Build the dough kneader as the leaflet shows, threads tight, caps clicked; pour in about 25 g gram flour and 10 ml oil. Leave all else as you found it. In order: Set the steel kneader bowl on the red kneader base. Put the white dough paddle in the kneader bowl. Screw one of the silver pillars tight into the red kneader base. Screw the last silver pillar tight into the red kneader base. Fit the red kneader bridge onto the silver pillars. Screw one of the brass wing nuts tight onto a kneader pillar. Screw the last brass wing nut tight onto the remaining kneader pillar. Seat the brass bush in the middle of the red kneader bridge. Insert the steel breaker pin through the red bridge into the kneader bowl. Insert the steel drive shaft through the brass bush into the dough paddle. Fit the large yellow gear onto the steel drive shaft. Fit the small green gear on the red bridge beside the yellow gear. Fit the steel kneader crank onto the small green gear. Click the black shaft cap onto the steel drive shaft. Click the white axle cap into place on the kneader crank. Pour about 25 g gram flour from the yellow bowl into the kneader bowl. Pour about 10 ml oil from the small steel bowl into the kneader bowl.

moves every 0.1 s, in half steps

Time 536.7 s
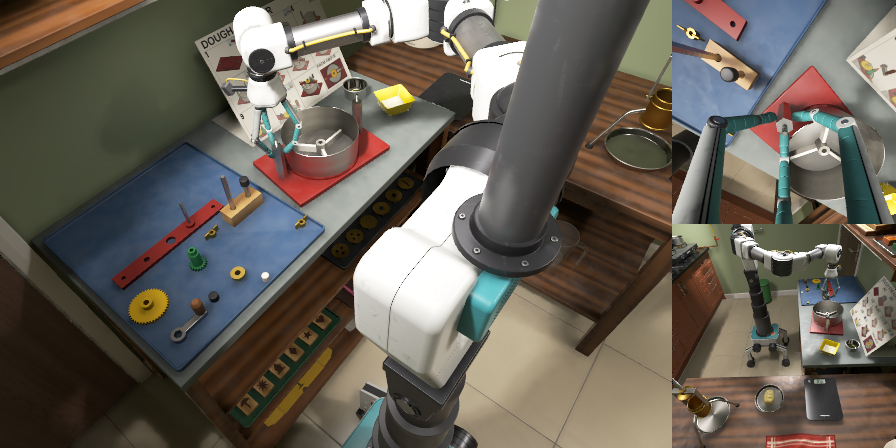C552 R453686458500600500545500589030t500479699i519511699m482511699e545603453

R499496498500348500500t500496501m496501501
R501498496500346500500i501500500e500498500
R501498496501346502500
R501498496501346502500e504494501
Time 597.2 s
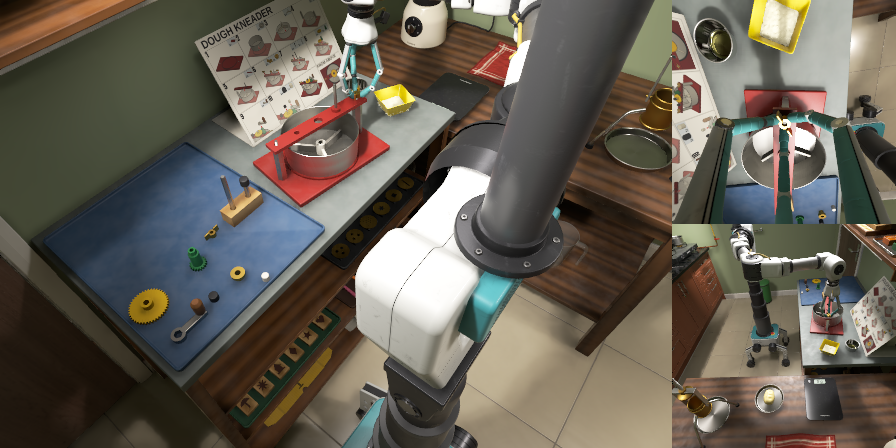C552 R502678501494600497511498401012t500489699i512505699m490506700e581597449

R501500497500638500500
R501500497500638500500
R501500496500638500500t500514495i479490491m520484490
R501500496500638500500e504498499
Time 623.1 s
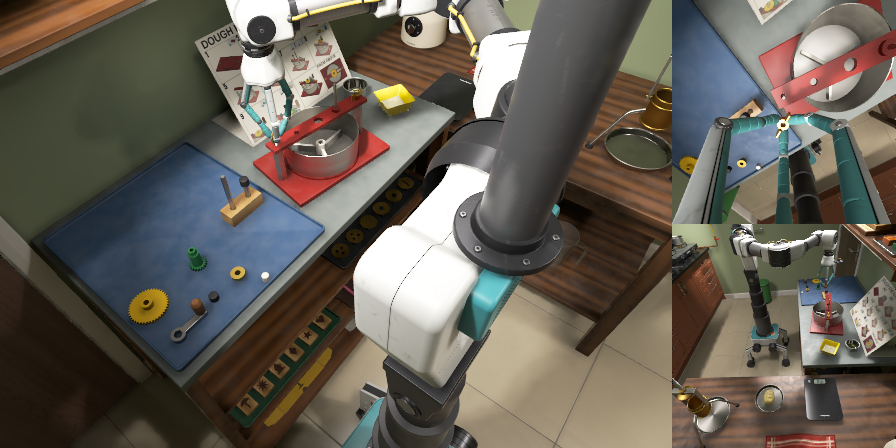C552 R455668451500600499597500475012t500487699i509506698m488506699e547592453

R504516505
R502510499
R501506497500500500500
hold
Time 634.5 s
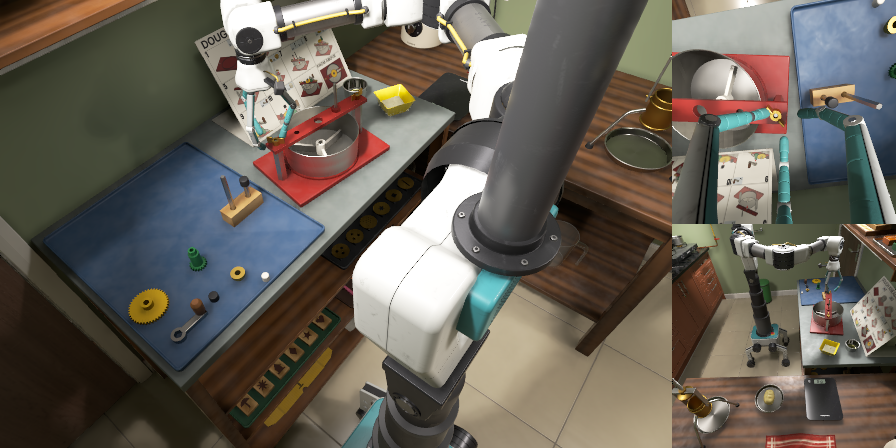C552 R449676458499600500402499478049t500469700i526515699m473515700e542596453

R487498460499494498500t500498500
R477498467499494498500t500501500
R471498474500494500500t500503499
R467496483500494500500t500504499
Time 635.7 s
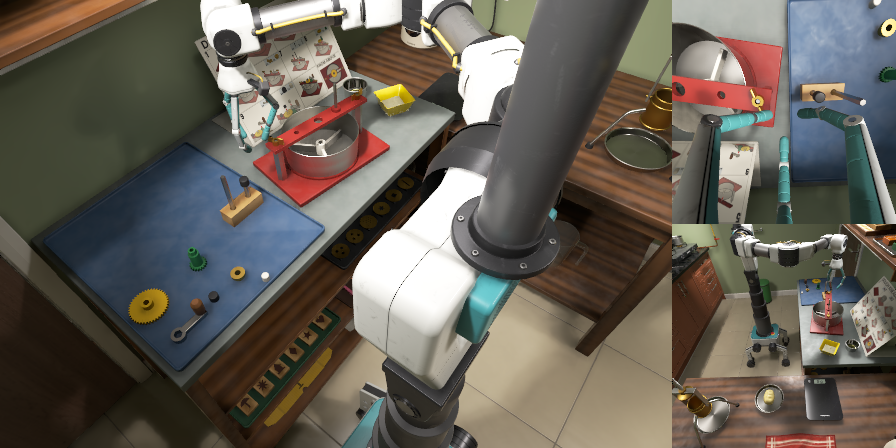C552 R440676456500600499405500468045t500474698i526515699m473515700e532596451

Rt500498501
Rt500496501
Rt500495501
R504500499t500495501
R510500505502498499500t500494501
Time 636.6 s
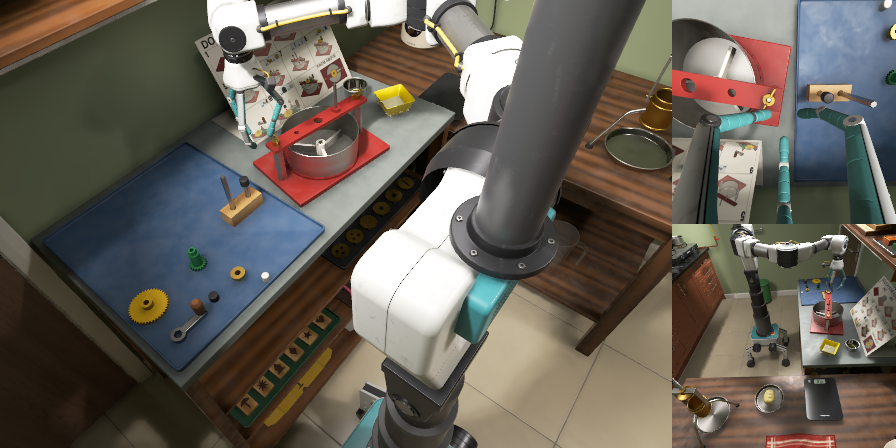C552 R444676459500600500406500465047t500471699i526515699m473515700e536596452

R537500490500494500500
R532500482500494500500t500493502
R527500473500494500500
R518498465500494500500t500497501
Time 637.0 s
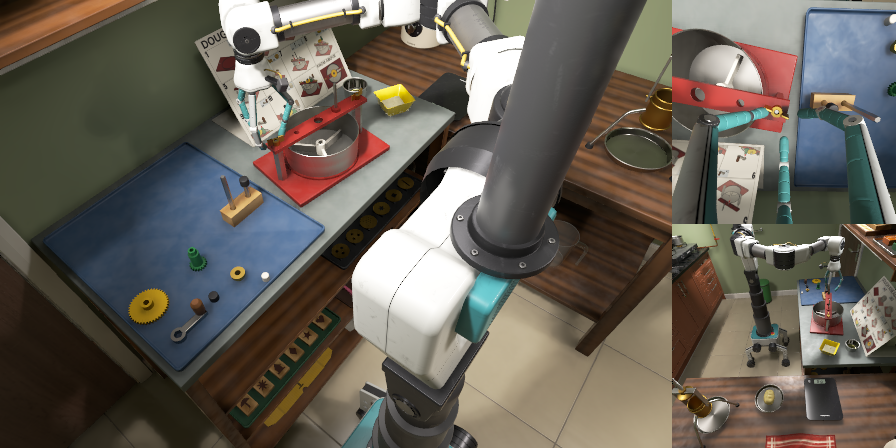C552 R449676458500600500408499461051t500466700i526515699m473515700e541597453

R509498462500494500500t500499500
R498498461500494500500t500501500
R488498462500494500500t500503499
R479498467500492500500t500504499
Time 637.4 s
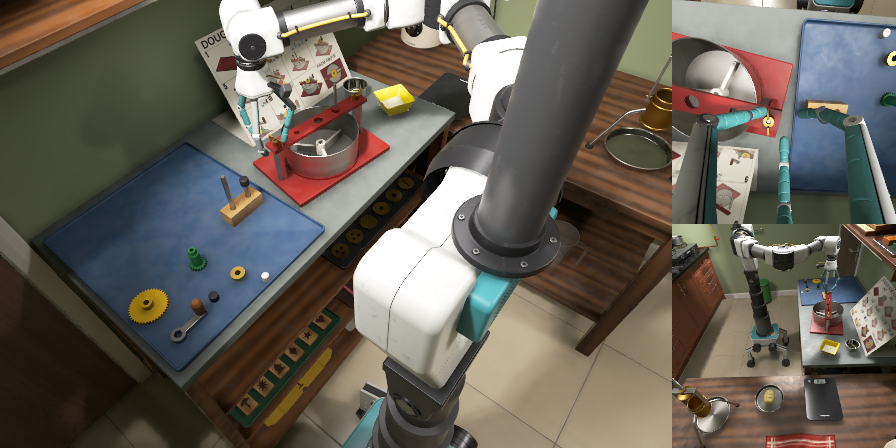C552 R449676452499600500409499458052t500464701i526515699m473515700e542597453

R471496475t500505499e472496496
R469496487500494500500t500505499
R465496496500494500500t500506499
R469498508500494500500t500507499
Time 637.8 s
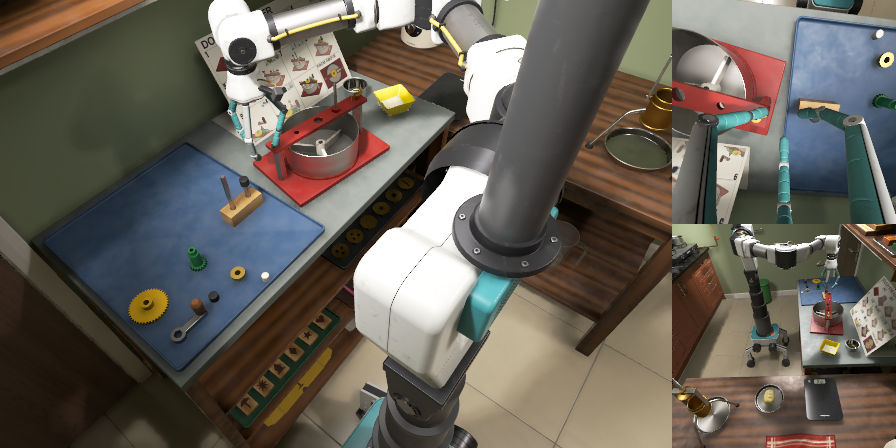C552 R446676450500600500411500455051t500465700i526515699m473515700e537596452

R473496515500492500500t500507499
R483498524
R492498528500492500500t500504499
R503498530t500502500
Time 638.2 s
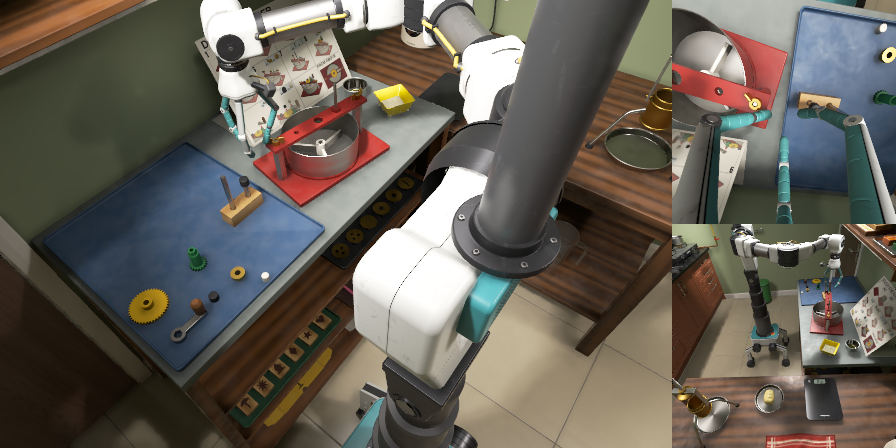C552 R441676453500600499413500451046t500473699i526515699m473515700e533597452

R511496528500494500500t500499500
R512488519503496501500
R516480510t500496501
R530480501t500495501
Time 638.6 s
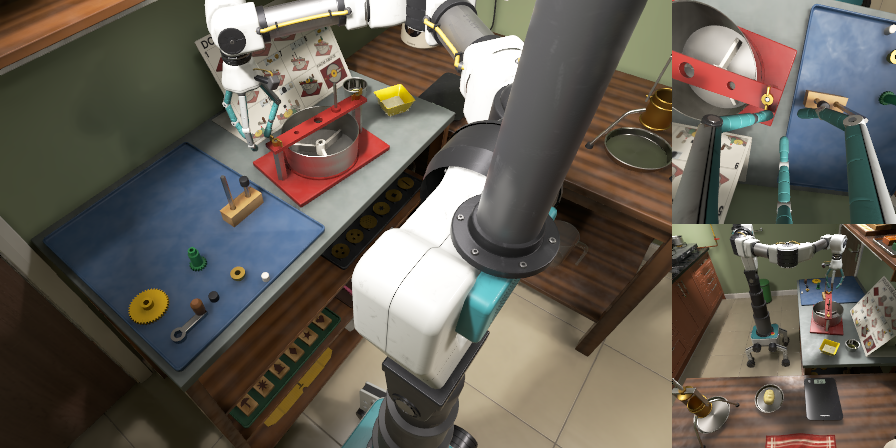C552 R442675457500600500414500449045t500475698i526515699m473515700e535596452

R549486501t500495501
R558492503
R553494502
R535496499
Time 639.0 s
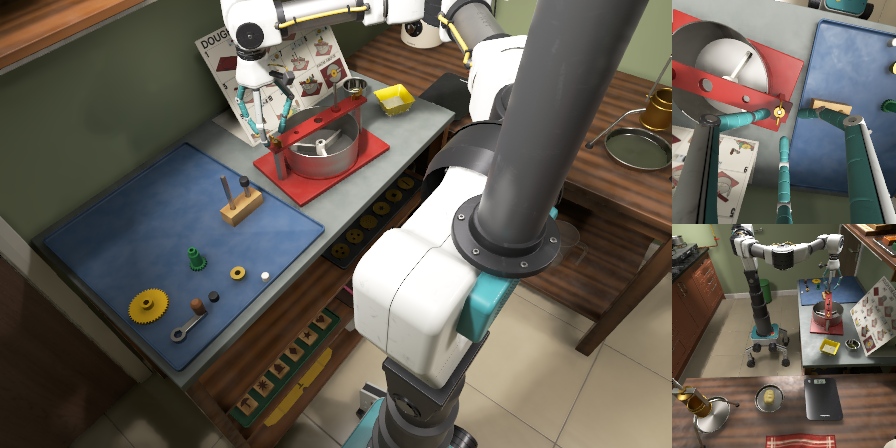C552 R450673458499600500414500449048t500469699i526515699m473515700e543596453

hold
R505498496499500498500
hold
hold
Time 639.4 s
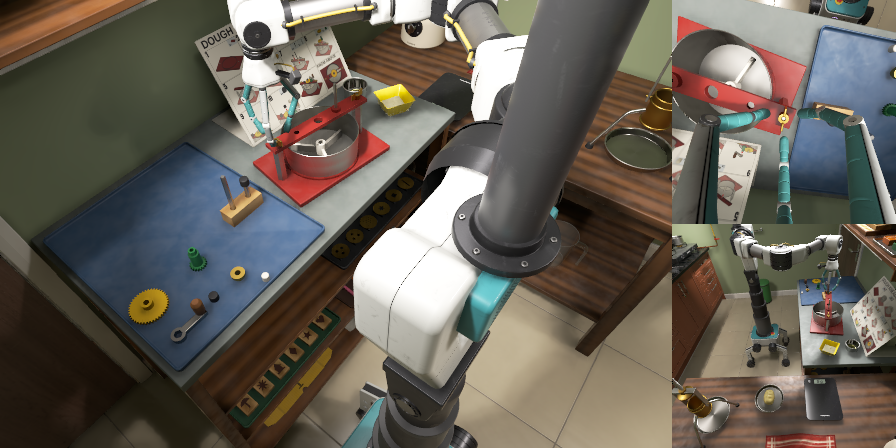C552 R453673458500600500414500449048t500469699i526515699m473515700e545596453

hold
hold
Rt500506500i496497500m505497500
Rt500511500i491495500m510494500
Rt500501500i499499500m502499500
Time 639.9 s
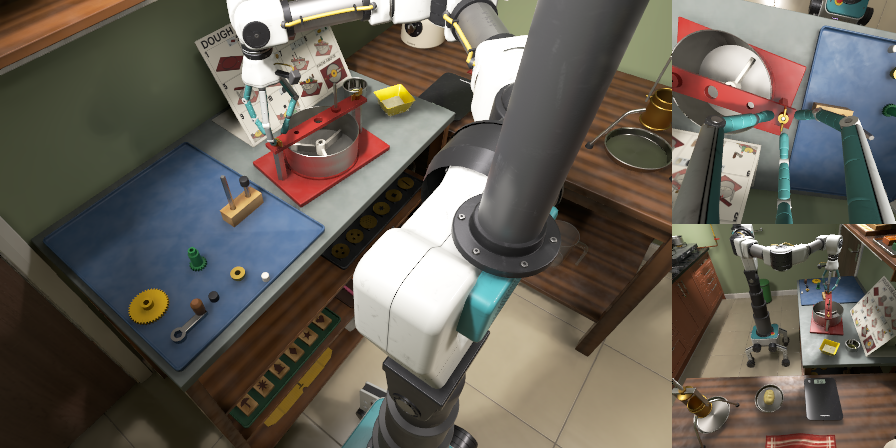C552 R453673458500600500414500449033t500478699i520512699m480511700e545596453

Rt500511497i486492496m514492495
Rt500503500i498499500m503498500
Rt500503501i498499501m502499501
Rt500506498i492495498m508495498
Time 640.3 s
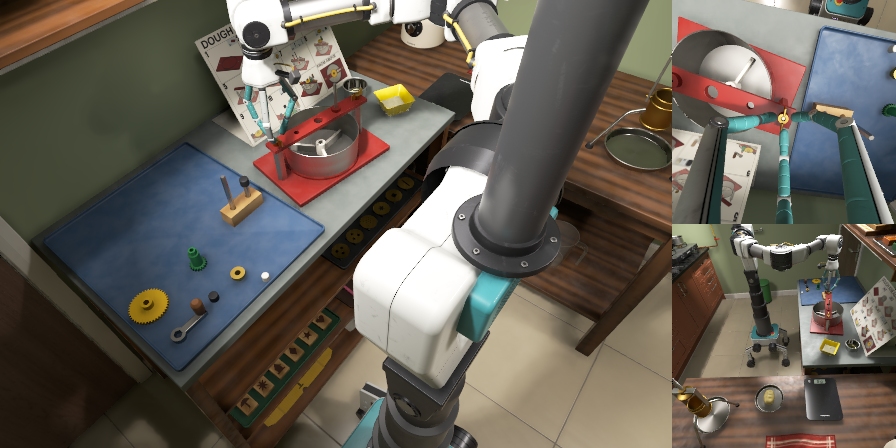C552 R453673458500600500414500449023t500481699i516509699m485509699e545596453

Rt500521492i474485489m526485488
R501498496500494500500t500498501i502501501m497502501
R501498491500486500500i511507505e506494500
R504500486500480500500
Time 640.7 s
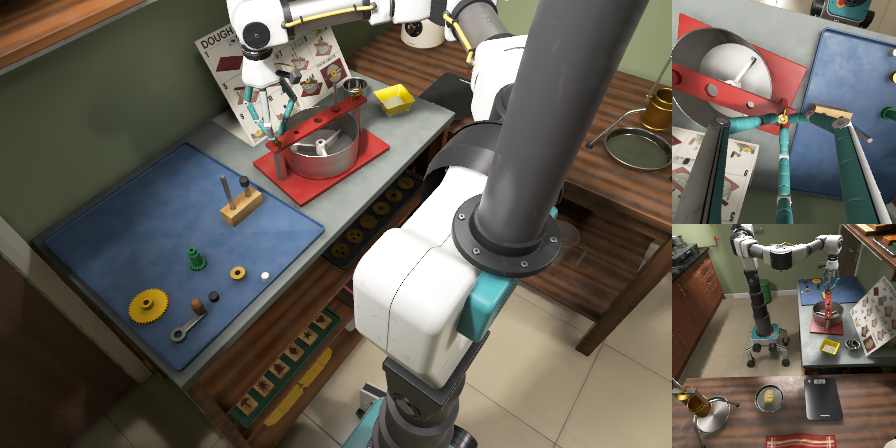C552 R453673458500600500416500446016t500484699i512507698m488507698e545596453

R503506482500476500500
R503514484500480500500
R501522489
R498520494500514500500
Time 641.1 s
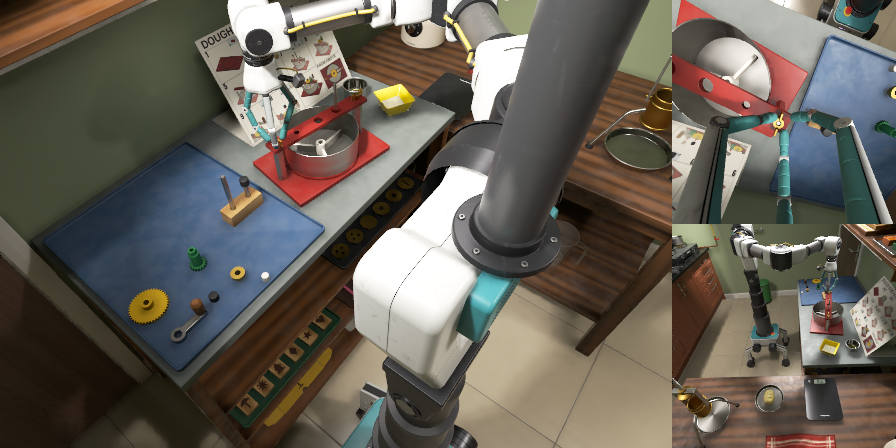C552 R454676456500600500422500437023t500482699i516509700m485509699e545596453

R497512497500554500500
R493502498500588500500
R493498498500608500500e496504499
R492498500500614500500
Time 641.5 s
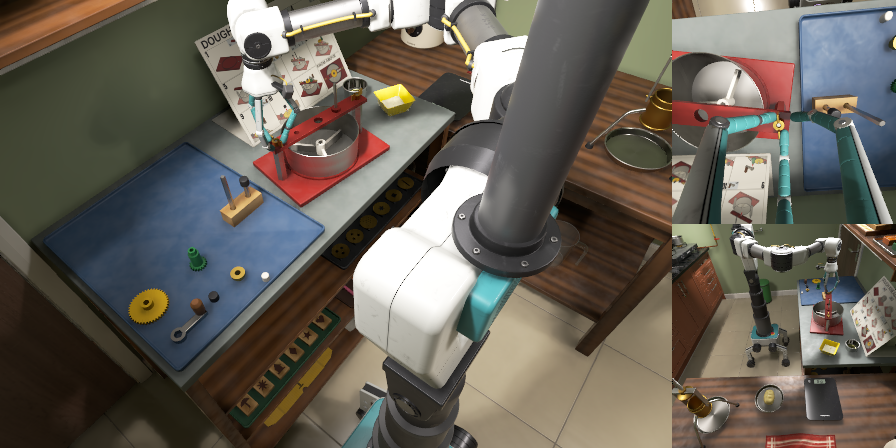C552 R453677456500600500402500480024t500481700i516509700m485510699e544597453

R494498500500616500500
R494498502500616500500t500501500e494500500
R494498502500616500500
R495496504500616500500m498498501
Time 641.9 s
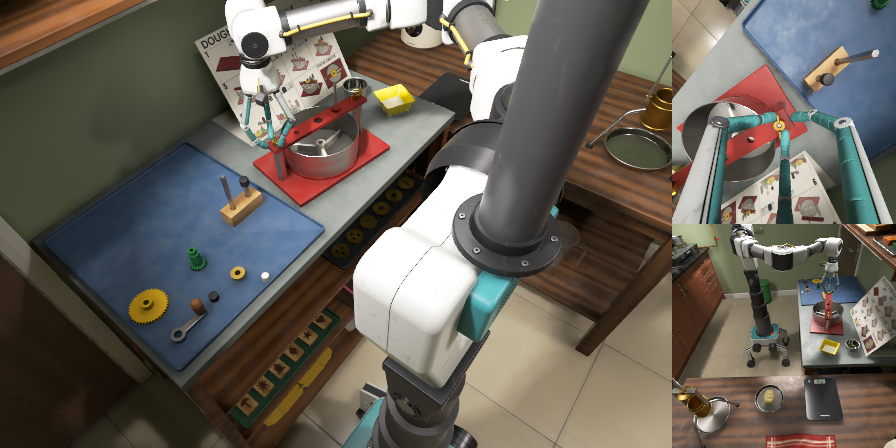C552 R451677457500600500410500544024t500481700i516509700m485510699e543597453

R497496505500616500500t500501500
R497496505500614500500e500500500
R500498506500614500500m497498500
R502498506500616500500
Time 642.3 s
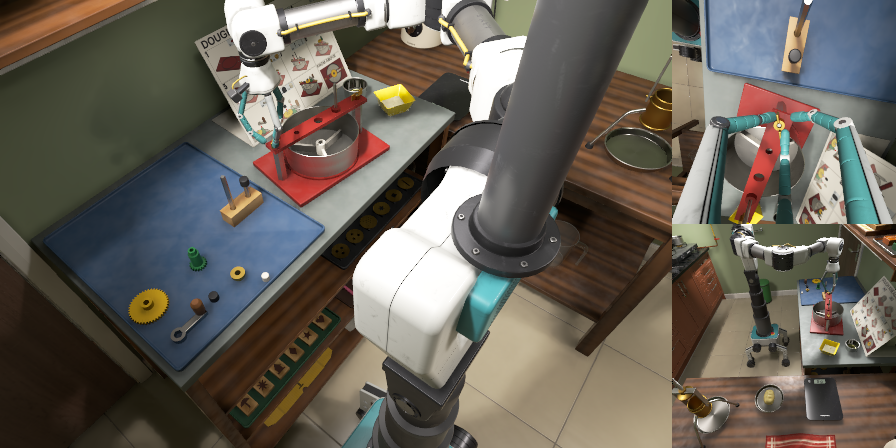C552 R451677458500600499456500590024t500481700i516509700m485510700e543597453

R504498505500616500500t500502499m497497500
R506498505500614500500m496497500e504500501
R505498503500608500500m495496500
R505496503500596500500t500503499m494495500
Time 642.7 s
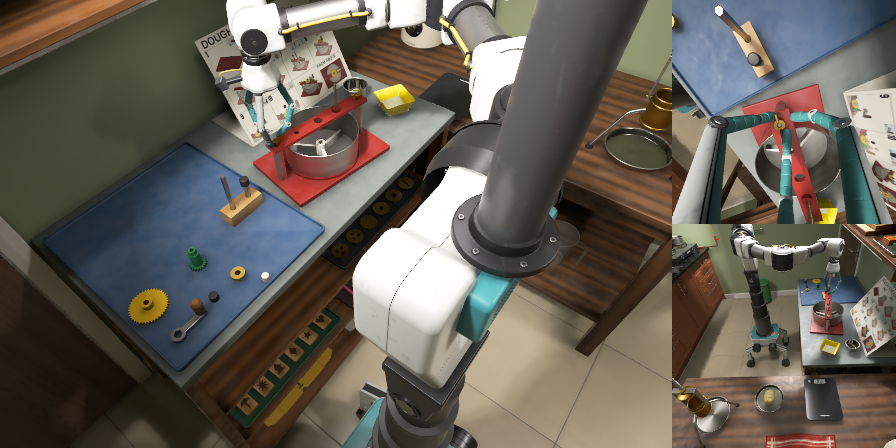C552 R451677459500600499511501599024t500480700i516509700m488512699e543597453

R504496501500582500500t500504499m492494501
R504496499500562500500m490493501
R501496497502542499500t500506499
R501496497502524499500m487493502
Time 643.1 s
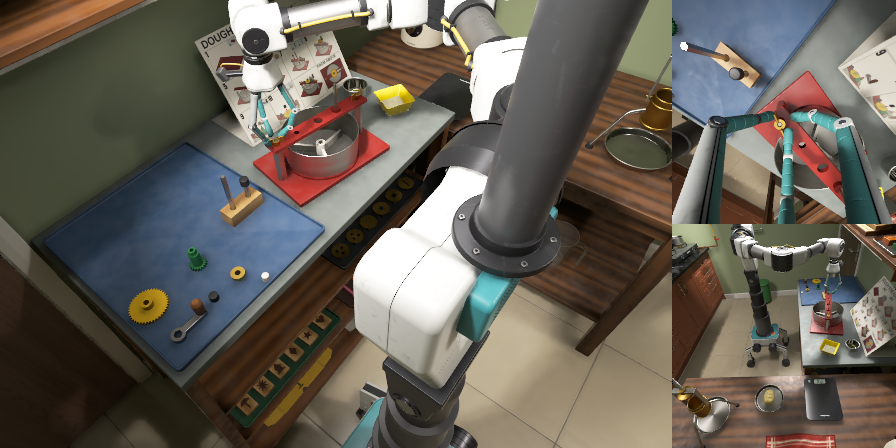C552 R452677460500600499548501588024t500478700i516509700m491513698e544598453

Rt500507498m485492502
R499498496500484500500t500508498m484492503
R496498493500442500500t500509498m483492503e496498499
R494498494500426500500t500509498m482491503e496496499
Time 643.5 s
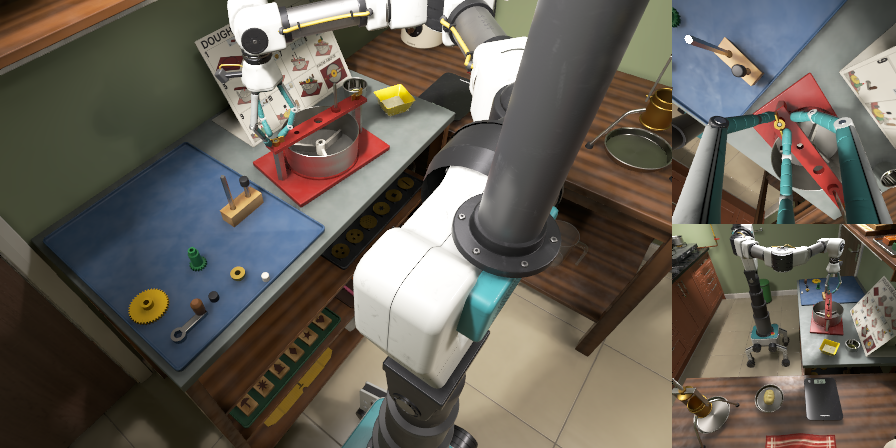C552 R452677460500600499536501593024t500480700i516509700m487511699e544598453

R496498493500444500500t500509498m482490502
Rm485491501
hold
Rt500506498
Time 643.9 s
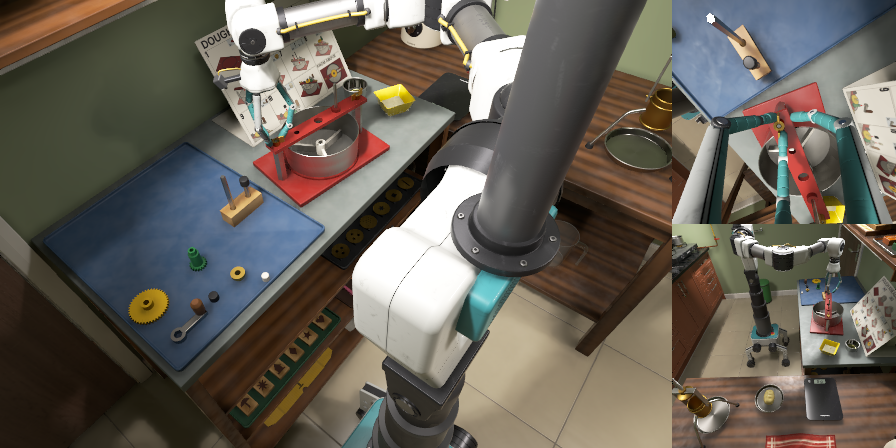C552 R451677460500600499518501598025t500483700i516509700m481509700e543597453

Rm490493500
hold
Rt500505498m491492500
R505496496m492492500
R505484494500500500500
R505472494500494500500m493492501
R504470492500474500500
R501474491502448499500m494492500
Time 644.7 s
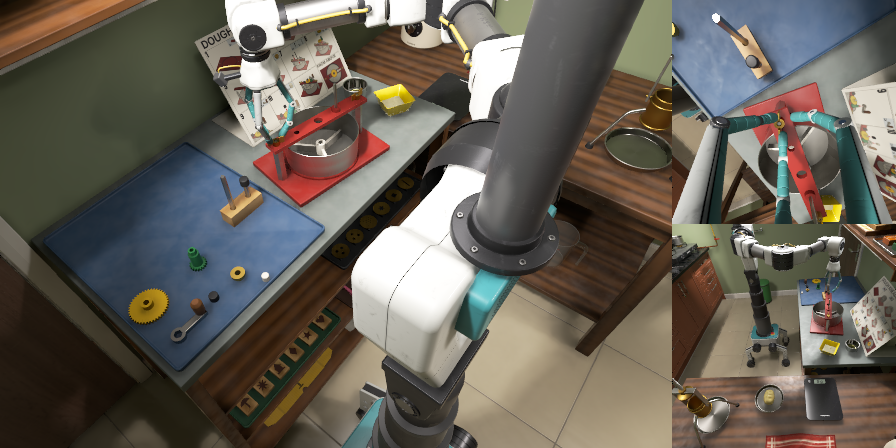C552 R451675460500600499514501599024t500484698i516509700m480509701e543596453

R501484489502416499500t500502499m496492499
R498494488500394500500t500496502m498494499e500498500
R498498488500394500500t500495502m503500499e500498500
R499504490500408500500t500496501m506506499e500500500
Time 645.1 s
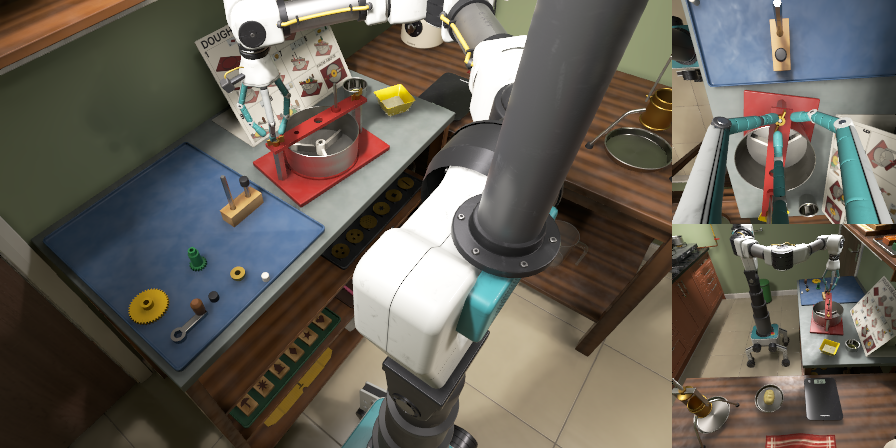C552 R451674458500600500462500593025t500483699i516509700m477503700e543596453

R500514494500440500500m506506499
R501524496500474500500m504504500
R500522500500524500500
R501512502500564500500
